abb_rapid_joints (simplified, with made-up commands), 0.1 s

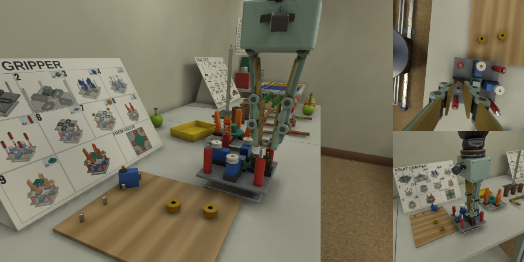R joints 29 41 117 0 22 -92, 627 -329 126, 0 0 -100, 90 -44 0, 22. Torso joints 158. Base. Camera 758 120 278, 3 -95 -31, -100 -3 2
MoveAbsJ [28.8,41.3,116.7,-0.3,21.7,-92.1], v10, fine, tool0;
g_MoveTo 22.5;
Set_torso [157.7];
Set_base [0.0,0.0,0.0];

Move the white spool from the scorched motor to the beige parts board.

MoveAbsJ [27.1,40.7,111.9,0.2,27.7,-84.5], v300, fine, tool0;
g_MoveTo 0.0;
Set_base [0.0,0.1,0.0];
